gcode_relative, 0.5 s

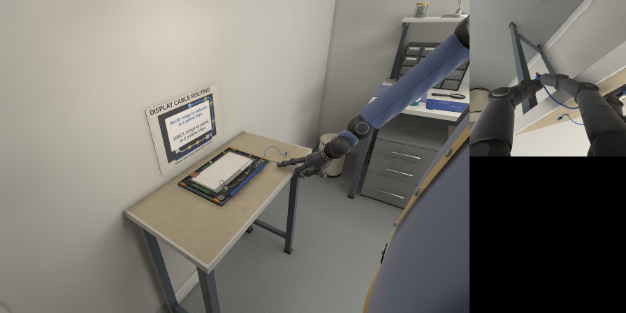R 616 -535 784, 60 -6 -80, 56 74 36, 53, tips 0 -19 176, 15 -4 165, -15 118 163. Base. Camera 164 330 1468, 61 -59 -52, -72 -70 -5

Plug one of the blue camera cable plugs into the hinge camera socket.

G91 G1 X0.0 Y0.0 Z0.0 A0.0 B0.0 C0.0 S37.7
M100 (thumb) 0.0 -1.6 1.2
M100 (index) 0.0 5.7 7.4
